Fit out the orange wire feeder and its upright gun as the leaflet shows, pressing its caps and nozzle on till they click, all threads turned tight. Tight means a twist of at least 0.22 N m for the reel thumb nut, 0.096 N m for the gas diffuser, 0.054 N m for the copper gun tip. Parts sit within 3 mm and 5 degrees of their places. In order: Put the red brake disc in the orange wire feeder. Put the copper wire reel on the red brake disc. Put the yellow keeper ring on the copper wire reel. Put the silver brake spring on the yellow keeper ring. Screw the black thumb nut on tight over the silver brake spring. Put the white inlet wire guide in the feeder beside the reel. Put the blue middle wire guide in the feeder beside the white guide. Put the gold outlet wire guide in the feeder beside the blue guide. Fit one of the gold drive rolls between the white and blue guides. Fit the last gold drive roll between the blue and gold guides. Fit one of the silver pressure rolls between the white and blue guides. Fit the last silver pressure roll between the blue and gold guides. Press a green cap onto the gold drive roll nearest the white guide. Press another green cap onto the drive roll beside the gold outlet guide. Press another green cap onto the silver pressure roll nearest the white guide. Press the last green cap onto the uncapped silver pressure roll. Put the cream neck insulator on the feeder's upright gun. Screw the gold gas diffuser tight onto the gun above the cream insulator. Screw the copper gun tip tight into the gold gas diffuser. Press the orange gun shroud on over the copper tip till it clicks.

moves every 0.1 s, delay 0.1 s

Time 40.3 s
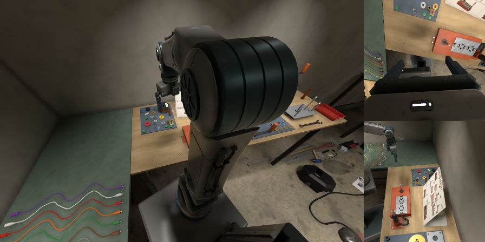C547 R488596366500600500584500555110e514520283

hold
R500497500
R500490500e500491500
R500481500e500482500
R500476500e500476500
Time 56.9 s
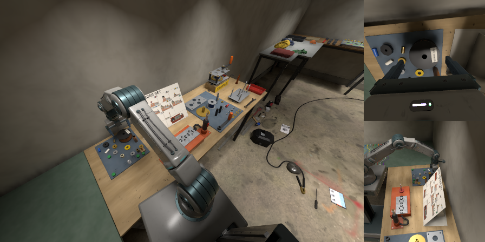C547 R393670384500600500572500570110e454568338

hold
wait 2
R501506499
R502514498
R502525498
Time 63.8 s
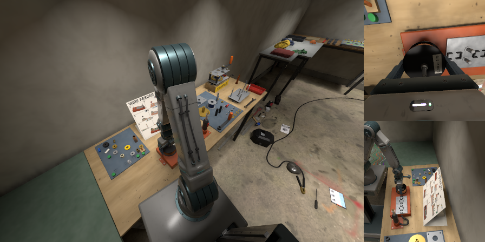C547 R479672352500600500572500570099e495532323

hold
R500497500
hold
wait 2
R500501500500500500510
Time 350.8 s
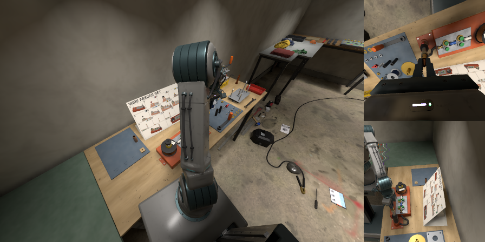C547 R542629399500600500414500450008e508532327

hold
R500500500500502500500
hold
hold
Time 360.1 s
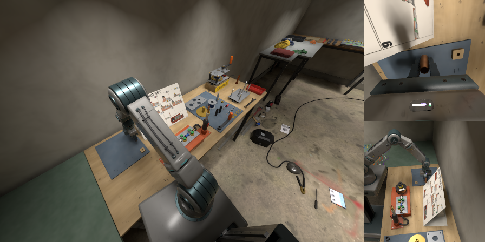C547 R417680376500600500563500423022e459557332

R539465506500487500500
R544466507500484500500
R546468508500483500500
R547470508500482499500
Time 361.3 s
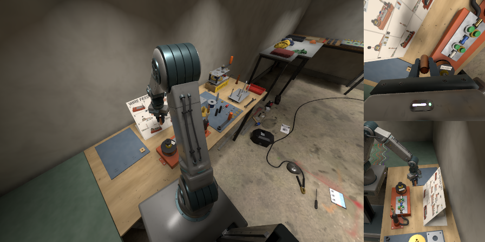C547 R468644385500600500598500482022e498531323

R544477507500481500500
R545476508500480500500
R545476507500480500500
R546476508500480500500
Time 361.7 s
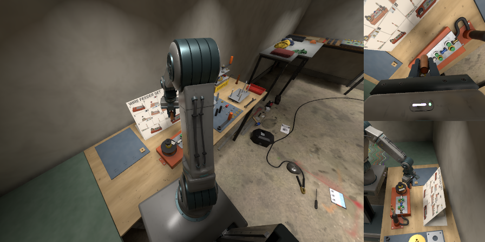C547 R486635388500600500600500509022e507527318

R547477508500480499500
R548477508500481499500
R549477508500481499500
R550477508500481500500
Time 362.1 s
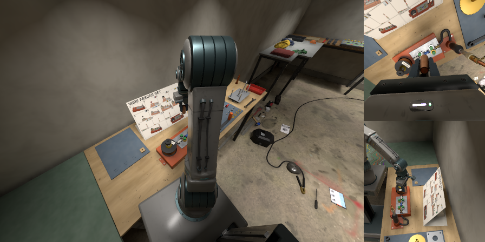C547 R504625392500600500593500536022e513526314

R551478509500481500500
R552479509500483500500
R551482509500484500500e518503504
R545487507500487499500
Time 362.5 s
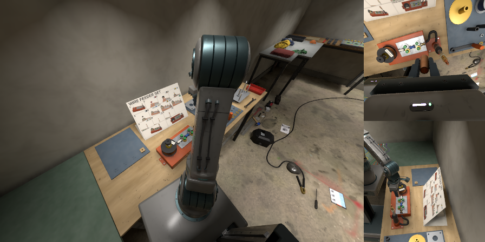C547 R525616395500600500581500558022e519526313

R537493506500490499500
R524499504
R515504503500498500500
R507505501
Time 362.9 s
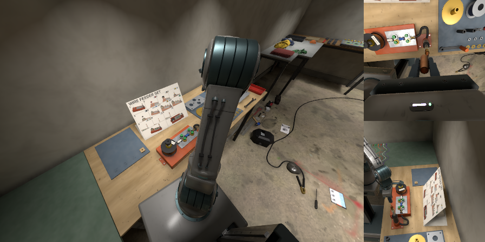C547 R540613398500600500572500569022e524527315

R503505501
hold
hold
hold
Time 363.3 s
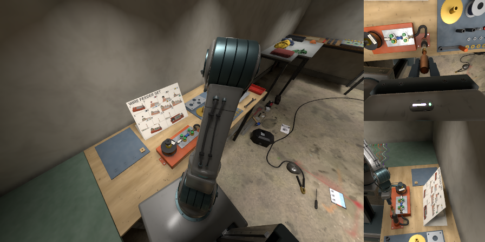C547 R542615398500600500572500570022e525528317

R500500499
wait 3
R499501501
R499503501
R499505501
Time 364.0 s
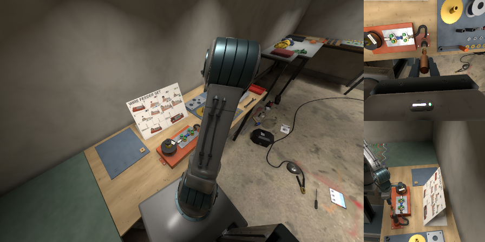C547 R542615398500600500572500569022e525528317

R499505501
R500505501
R500506500
R500506500
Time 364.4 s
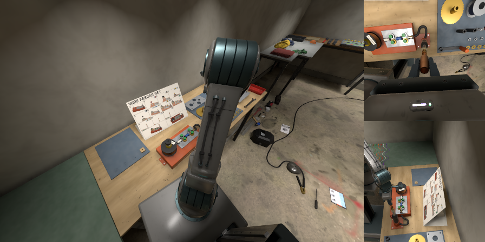C547 R542617399500600500572500569022e525528318

R500506500
R500506500
R500506500
R500506500
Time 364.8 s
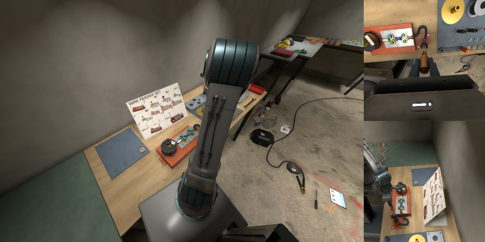C547 R542620399500600500572500569022e526528318

R500506500
R500506499
R500506499
R500506500
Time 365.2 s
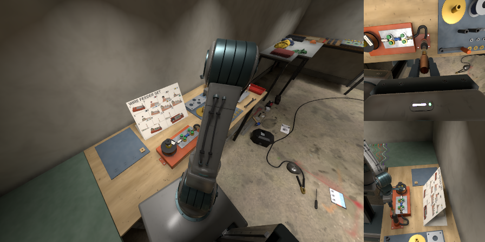C547 R542622399500600500572500569022e526529319

R500506501
R500506500
R500505499
R500505499
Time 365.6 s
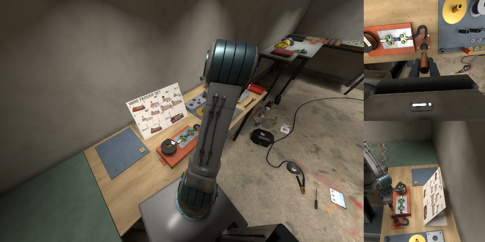C547 R542625399500600500572500569022e526529320

R500505500
R500506500
R500506500
R500506500
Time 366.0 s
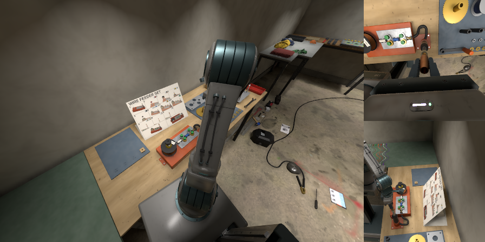C547 R542627399500600500572500569022e526530321

R500506500
R500506500
R500506500
R500506500
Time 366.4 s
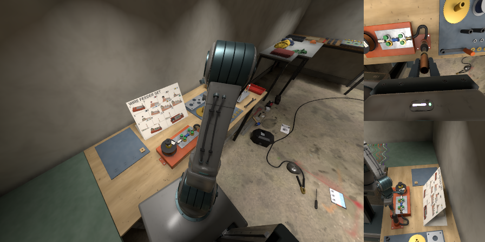C547 R542630399500600500572500569022e527530322

R500506500
R500505500
hold
hold
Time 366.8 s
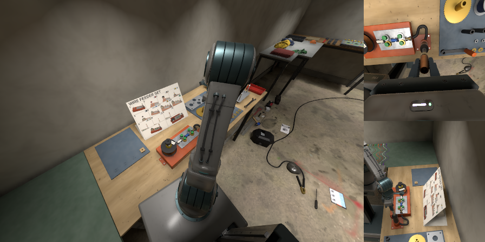C547 R542632399500600500572500569022e527531323

hold
R500502500
R500504500
R500505500
R500508500
R500510500
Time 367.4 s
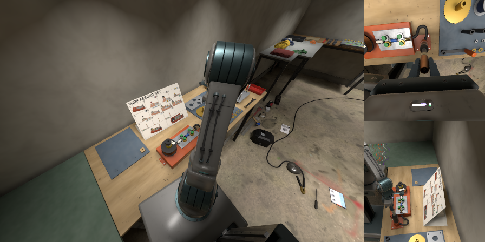C547 R542632399500600501572500569022e527531324

R500511500
hold
hold
R500511499
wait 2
R500505500
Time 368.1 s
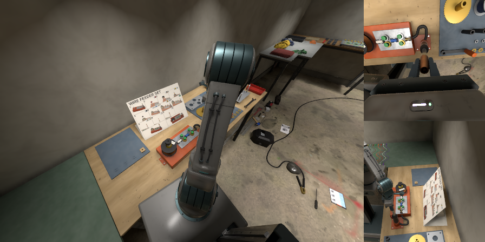C547 R542633399500600501572500570022e527531324

R500501500500500500510
R500500500
hold
hold
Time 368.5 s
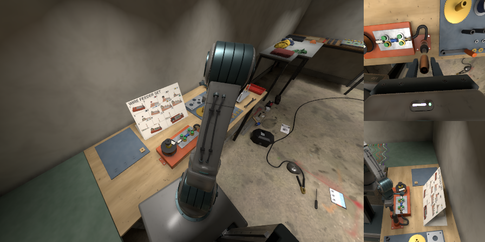C547 R542633399500600500572500570032e527531323

R500498500
R500493500
R500486500
R499476500
R499467500
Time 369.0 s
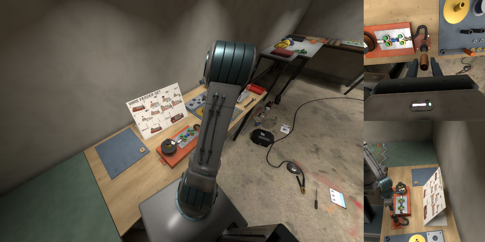C547 R542629399500600501572500570032e526530322

R500458500
R501453498
R506459493
R510470489
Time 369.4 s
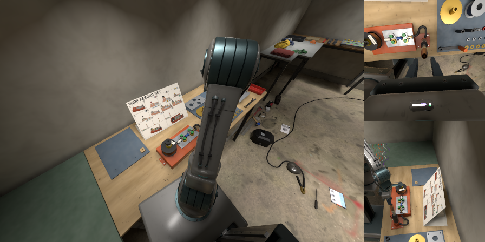C547 R542612398500600501572499570032e525527317

R512483488
R510492490
R506497493
R504498496
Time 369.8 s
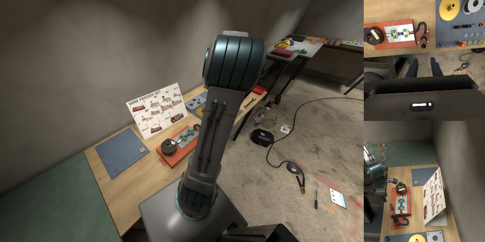C547 R546606394500600501572500570032e524525311

hold
hold
hold
hold
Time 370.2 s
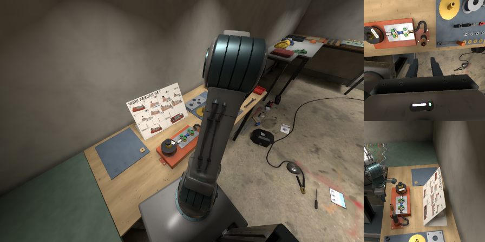C547 R547605393500600501572500570032e524525311

hold
hold
hold
hold
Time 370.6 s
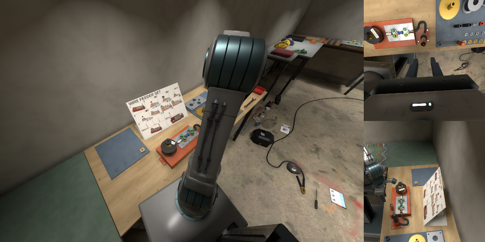C547 R547605394500600501572500570032e524525311

hold
hold
hold
hold
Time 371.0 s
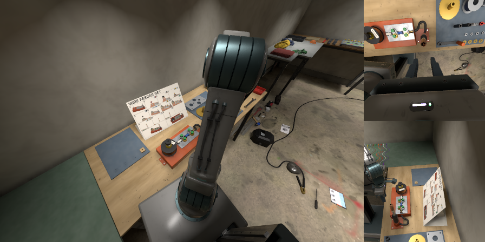C547 R547605394500600501572500570032e524525311

done
